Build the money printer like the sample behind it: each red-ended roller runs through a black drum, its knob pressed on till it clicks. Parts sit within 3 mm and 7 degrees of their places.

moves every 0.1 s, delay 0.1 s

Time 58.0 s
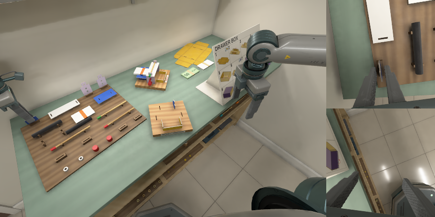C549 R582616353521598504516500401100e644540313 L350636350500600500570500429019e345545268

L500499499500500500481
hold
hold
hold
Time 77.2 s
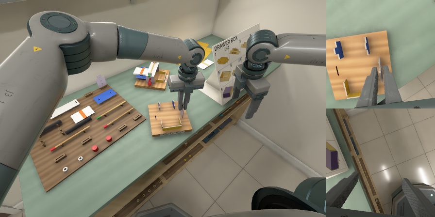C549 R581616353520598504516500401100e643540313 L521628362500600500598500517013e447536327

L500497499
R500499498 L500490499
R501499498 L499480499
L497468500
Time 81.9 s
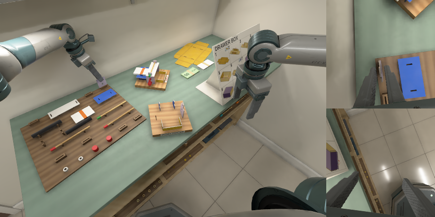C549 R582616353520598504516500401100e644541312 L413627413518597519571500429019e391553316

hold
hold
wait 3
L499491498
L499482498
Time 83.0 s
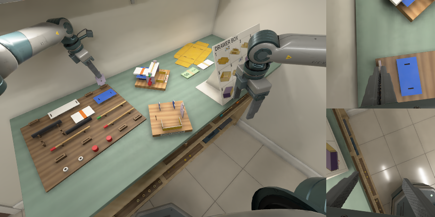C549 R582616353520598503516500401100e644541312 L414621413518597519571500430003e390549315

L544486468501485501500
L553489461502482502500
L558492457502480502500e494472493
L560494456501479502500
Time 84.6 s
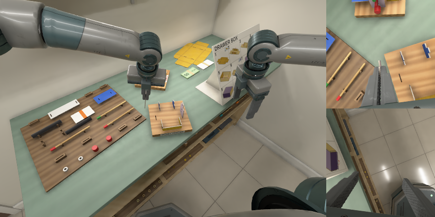C549 R582616353521598504516500401100e643540313 L482615364485595526599514504003e416523321

L524519480500491501500
L512520489
L504515495
hold
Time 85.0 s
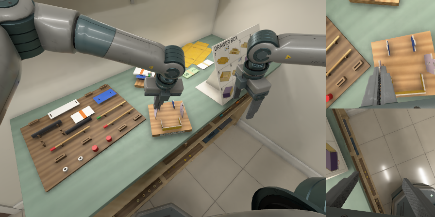C549 R582616353520598504516500401100e643540313 L492621357480595524597516517003e428526324

L500503498
hold
hold
hold
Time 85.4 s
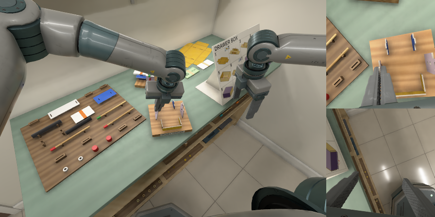C549 R582616353520598504516500401100e643540313 L493623356480595524597516517003e428527325

hold
hold
L499499500
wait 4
L498501499
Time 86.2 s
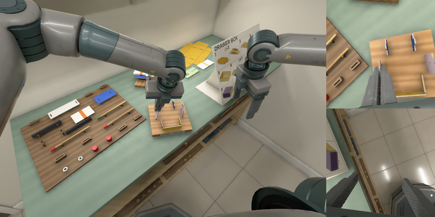C549 R582616353520598504516500401100e643540313 L493623357480595524597516517003e428528325

L498503498
L498504498
hold
L500501499
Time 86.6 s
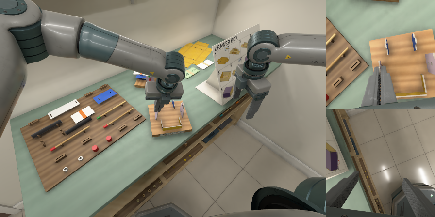C549 R582616353520598504516500401100e643540313 L492624357480595523597516517003e428528325

L502500499
hold
L503500500500500498500
L500501499500499496500
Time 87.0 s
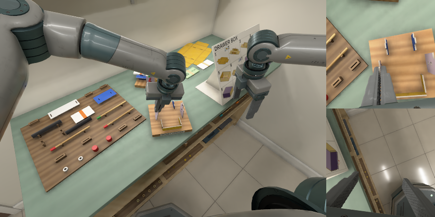C549 R582616353520598504516500401100e643540313 L493625357480595523597516517003e429528325

L498501499501499493500
L496501498501500491500
L496501498502500491500e476503497
L495502498501500492500e478503497
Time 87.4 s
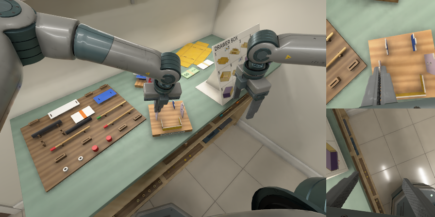C549 R582616353520598504516500401100e643540313 L492625357486596524598510518003e425529325

L495503498501500493500
L496504498501500494500
L496505499
L497503499501500497500
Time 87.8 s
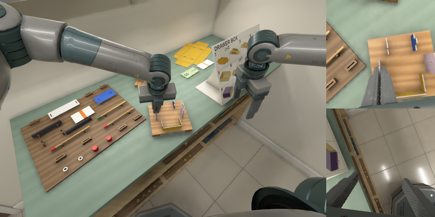C549 R582616353520598504516500401100e643540313 L491626356494597525598502518003e418530324

L498502499
hold
hold
L499499499500500500510
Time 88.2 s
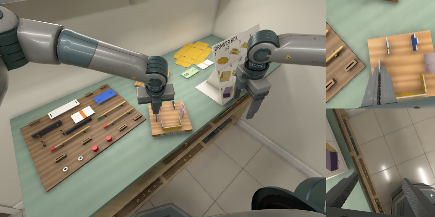C549 R582616353520598504516500401100e643540313 L491627356496597526598500518003e416531323

R499499499
hold
R494498498 L499494499
R486498498500499500500 L499486499
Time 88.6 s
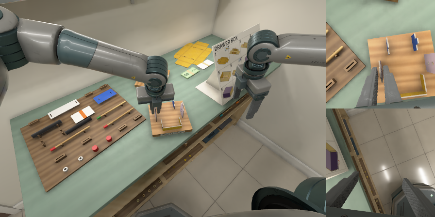C549 R582616353520598503516500401100e643540313 L491627356495597525598500518013e416531323

R473497497500497499500 L498475498
R460496496500495499500 L496465497500501500500
R446494495501493499500e460485542 L484465491500504500500
R436493494501492499460e452481547 L467472484500508500500
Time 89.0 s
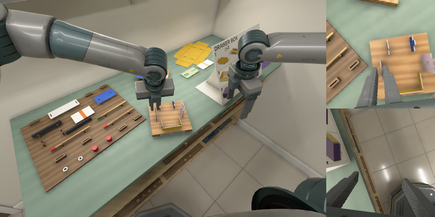C549 R573615353521598504520500402100e639539318 L490620356496597526599500517013e415528322

R430493494501492499460e443480550 L450482477500511500500
R427493494500492499460e435483550 L439488472500514500500
R426494494500491499465e431485547 L434492470500515500500
R426496493500491499500e429486543 L433494470500516500500
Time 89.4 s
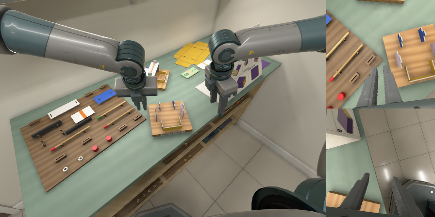C549 R552613351522597507528500404037e622533334 L475614349499596526600500505013e400522316

R427497493501491499500 L432495471500516500500e429499454
R427498493501491499500 L431496472499516501500e429502449
R426499494501491499500 L430498473499516500500e431505443
R426499494501491499500 L430499474499516500500e433509438
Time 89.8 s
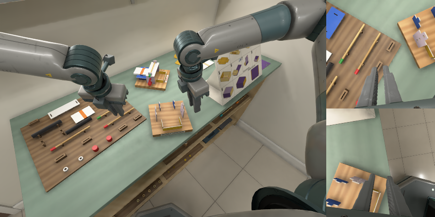C549 R529612349523597510538500407027e599528347 L454612341503596526599500487013e377521302

R426499494501491499500 L430499475500516500500e437511433
R426499493501491500500 L431499474500515500500e441514429
R427499493501491500500 L432499472500515501500e446516426
R428499494501491500500 L433499470500515501500e452518423
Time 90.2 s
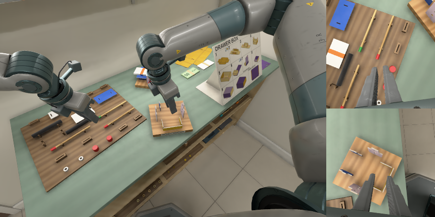C549 R505612348524596513547500411027e574526354 L432612333508596525595500470013e356524281

R428500494501491499500 L433500469500515501500e458521421
R428501494501491499500 L434500468500515500500e464521418
R428505494501491499500 L435501467499515500500
R429510494501491500500 L436502465499516500500
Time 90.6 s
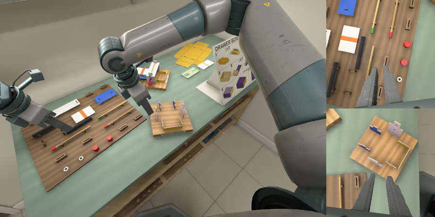C549 R482613346524596516555500416027e549526355 L411612323512596524589500455013e342531255

R431517494501492500500 L437504463500516501500
R432522495501492500500 L438505462500516501500
R434527495501492500500 L441505463500515501500
R434529495501492500500 L446505465500514501500
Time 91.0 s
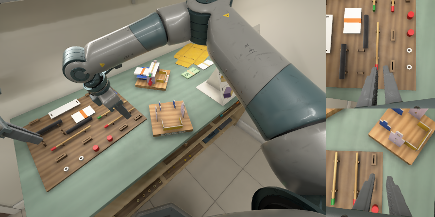C549 R460618345524595518562500422027e527531352 L390614312516596521580500440013e335540229

R438529496501492500500 L456505470500512501500
R444527496501493500500 L467504477500509501500
R457524497501494500500 L479502485499506501500
R472522498
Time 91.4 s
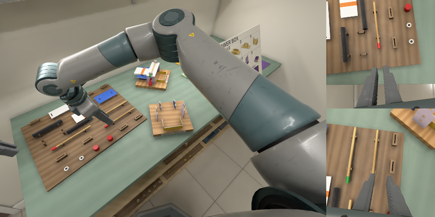C549 R440627343523595520568499427027e508540345 L376616303519596519572500430013e335548211

R486517500
L500499499
R500504500 L501499499500500500500
hold
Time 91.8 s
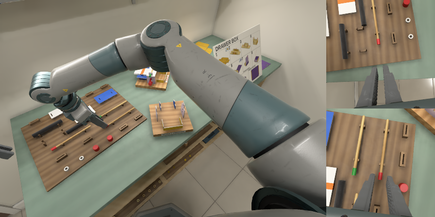C549 R435633343523595521570499429027e501545342 L374616302518597518570500429013e335549209

hold
hold
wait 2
R503499500 L502498500
R504499500 L503498500
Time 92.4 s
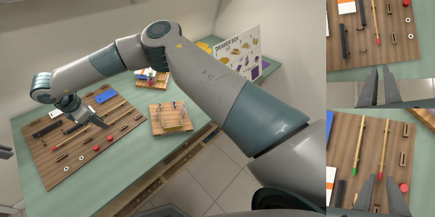C549 R435633343522595522570500429027e501545342 L374616302519597518571500429013e335549209

hold
hold
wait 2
R501504500
R501509500500499500500
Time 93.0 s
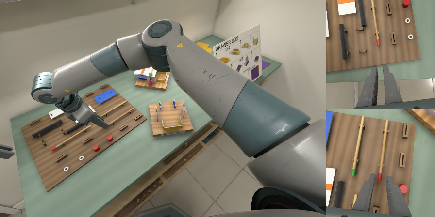C549 R435633343522595522570500429027e501545342 L375616302519597518571500429013e335549209

R501514501
R500517501
R500516500
R501514499
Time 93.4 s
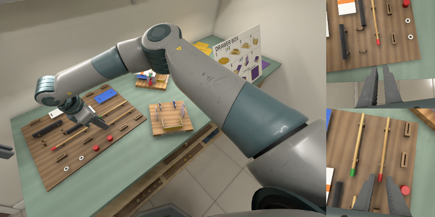C549 R435637344522595522571500429027e501547342 L375616302519597518571500429013e335549209

R501509499
hold
R501501500
R501500500501500501474
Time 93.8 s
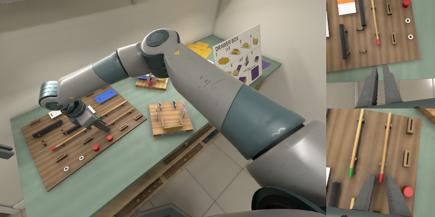C549 R435641344522595522571499429027e500550342 L375616302519597518571500429013e335549209

hold
hold
R501499499500500500500
hold
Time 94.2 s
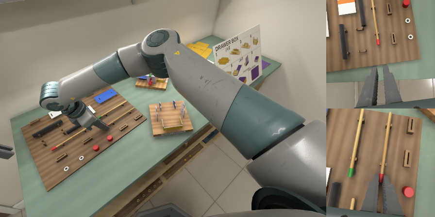C549 R435641344522595522571501429009e501550342 L375616302519597518571500429013e335549209

hold
hold
hold
R501490499 L501497506
R502480499 L501495514
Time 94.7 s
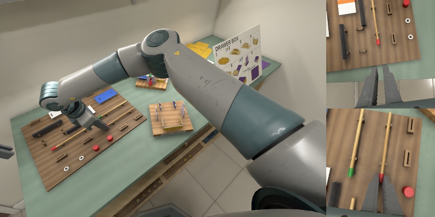C549 R435641344522595522571500429009e501550342 L375616302519597518571500429013e335549209

R502465500 L501495528
R502454500 L500498539e499481540
R502442500 L500507549
R505435500500503500500 L499516555500500500521
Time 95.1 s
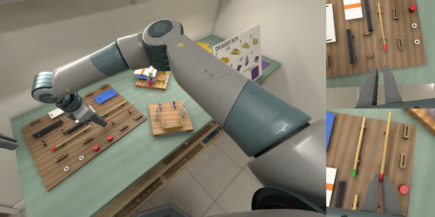C549 R435630344522595522571500429009e502544342 L375615311519597518570499429013e335546216

R520444502500515500500 L498523559
R538459504500528500500 L498527559
R553477506500540499500 L499527555501500501500e510495559
R560489507499545499500 L500525547
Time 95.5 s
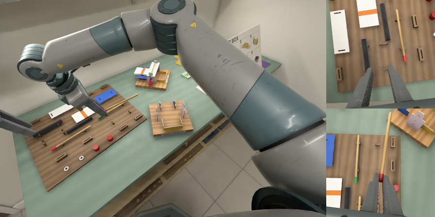C549 R442614345525595518557501418009e507533344 L374622329519597517570499429034e336541235

R562496507499548499500 L500522533
R563498506500548499500e552498519 L500519518
R562499506500549499500e557498518 L500513508
R561498506500549500500e559497516
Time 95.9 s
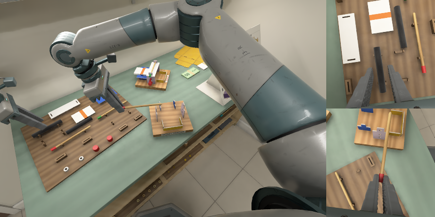C549 R461612347531595503509500400009e522532350 L373630340519597517570499429034e339541248

R561499507500549500500
R561499507500548500500
R560499507500548499500
R559499507499548499500
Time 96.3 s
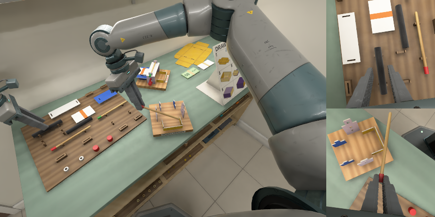C549 R480612350528595487457500410009e542531355 L373631340519597518570500429034e339541249

R558499508499549499500
R558499508499549500500
R558499509500548500500
R558499509500548500500e577498486
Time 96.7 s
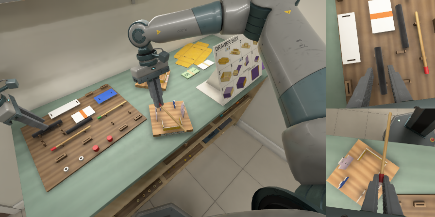C549 R498612352517595474416500445009e566531356 L373631340519597518570500429034e338541249

R557499510500548500500
R556499510500548500500
R557500511500548499500
R557499511500548499500
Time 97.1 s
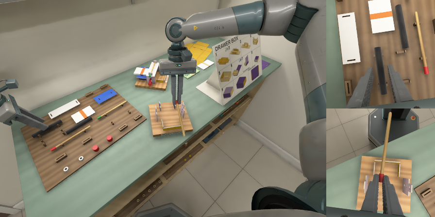C549 R516612356501595469400500495009e591530350 L373631340519597518570500429034e338541249

R557499512500548499500
R557499513500548500500
R557499513500548500500
R558499514500548500500e559507456
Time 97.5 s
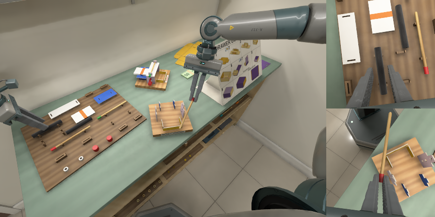C549 R533612360486595473412500547009e614532340 L372631340519597518570500429034e338541249

R558500514500548500500e555508454
R558501515500548500500e550508453
R557505514500547499500
R554511514500545499500
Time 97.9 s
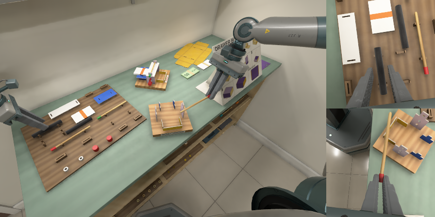C549 R552612365473595484448500585009e633534325 L372631340519597518570500429034e338541249

R540529510500533499500
R525546506500520500500
R511553502
R503550501
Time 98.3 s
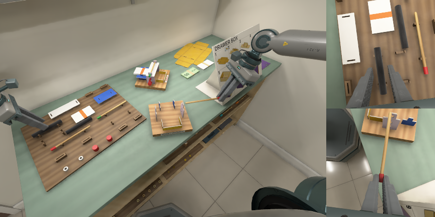C549 R564622369470595493481501598009e643540314 L372631340518597518570500429034e338541249

R501539499
R500530499
R500518498
R500509499e497499504
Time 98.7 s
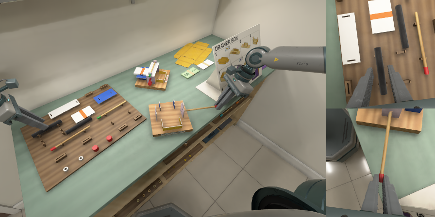C549 R564635369470595494482501598009e642544315 L372631340518597518570500429034e338541249

hold
hold
hold
hold
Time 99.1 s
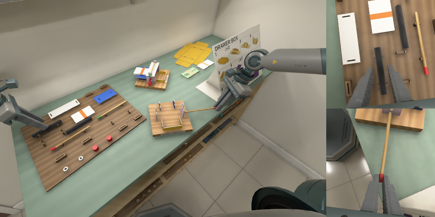C549 R564636369470595494482500598009e642544316 L372631340518597518570500429034e338541249

hold
hold
R499499499 L499499498
hold
hold
R499499499
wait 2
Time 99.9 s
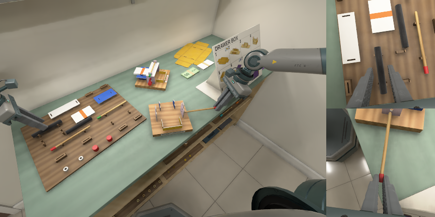C549 R564636369470595494482500598009e642544316 L372631340518597518570500429034e338541249

L500507499
L500515500
L500521500
L500521500
L500514500
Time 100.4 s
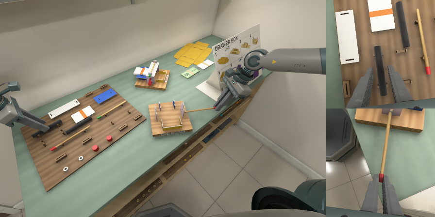C549 R564636369470595494482500598009e642544316 L372634340518597518570500429034e338543250

hold
L500502499501499500500
L500500499501499500475
hold
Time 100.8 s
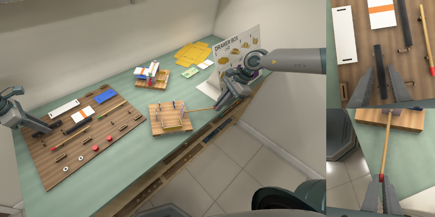C549 R564636369470595494482500598009e642544316 L372638340518597518570500429034e338544250

L500499499500500500500
hold
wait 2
L501491500
L502483500
